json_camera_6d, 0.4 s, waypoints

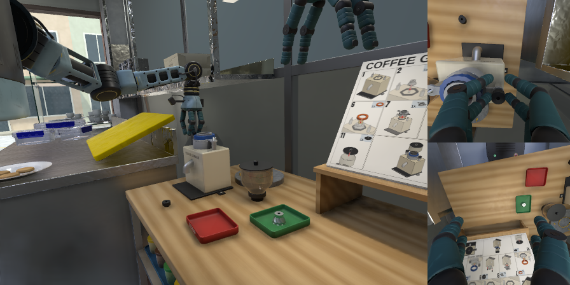R 171 -147 379, 6 98 18, -36 -15 92, 112, tips 19 -66 131, 19 66 131, -19 66 131, -19 -66 131. L -85 -43 918, -1 99 14, -53 -13 84, 17, tips 19 17 131, 19 -16 131, -19 -19 132, -19 18 132. Base. Camera 324, -6 -98 -18
{"right": {"position": [0.171, -0.147, 0.379], "rotation": [-0.931, 0.120, -0.346, -0.361, -0.145, 0.921], "gripper": 0.112, "thumb": [0.019, -0.066, 0.131], "index": [0.019, 0.066, 0.131], "middle": [-0.019, 0.066, 0.131], "ring": [-0.019, -0.066, 0.131]}, "left": {"position": [-0.085, -0.043, 0.918], "rotation": [-0.846, 0.068, -0.528, -0.533, -0.127, 0.837], "gripper": 0.017, "thumb": [0.019, 0.017, 0.131], "index": [0.019, -0.016, 0.131], "middle": [-0.019, -0.019, 0.132], "ring": [-0.019, 0.018, 0.132]}, "base": [0.000, 0.000, 0.000]}

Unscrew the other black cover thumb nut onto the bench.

{"right": {"position": [0.171, -0.147, 0.380], "rotation": [-0.930, 0.120, -0.346, -0.362, -0.147, 0.921], "gripper": 0.112, "thumb": [0.019, -0.066, 0.131], "index": [0.019, 0.066, 0.131], "middle": [-0.019, 0.066, 0.131], "ring": [-0.019, -0.066, 0.131]}, "left": {"position": [-0.080, -0.042, 0.913], "rotation": [-0.589, 0.104, -0.802, -0.808, -0.057, 0.586], "gripper": 0.017, "thumb": [0.019, 0.017, 0.131], "index": [0.019, -0.017, 0.132], "middle": [-0.019, -0.008, 0.128], "ring": [-0.019, 0.009, 0.128]}, "base": [0.000, 0.000, 0.000]}
